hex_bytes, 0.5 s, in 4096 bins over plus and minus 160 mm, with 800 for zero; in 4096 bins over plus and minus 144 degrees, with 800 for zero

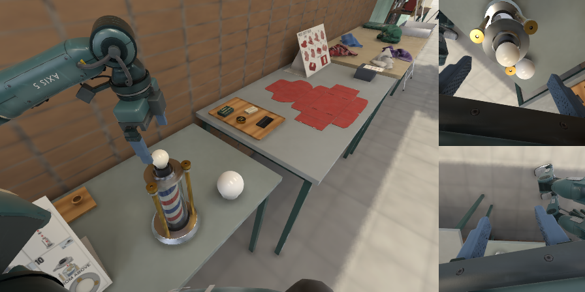R 401 240 77, 0 100 -1, -46 0 -89, 64. L -146 297 366, 7 99 10, 8 -11 99, 110. Base. Head 22 41. Camera 671, 0 66 75, 100 0 0

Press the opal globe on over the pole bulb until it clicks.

8008008008008008006A980080080080080080000088A65083F800800
